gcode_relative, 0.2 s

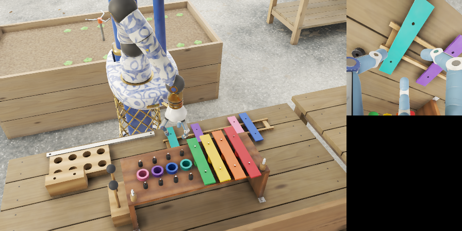R 380 106 91, 1 0 -100, 0 100 0, 64, tips 0 -40 147, 34 20 147, -35 20 147. Base. Camera 1298 -126 1040, -72 17 -67, 26 97 -3

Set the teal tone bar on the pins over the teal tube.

G91 G1 X-13.2 Y-1.4 Z-19.9 A-0.1 B0.6 C0.0 S63.9
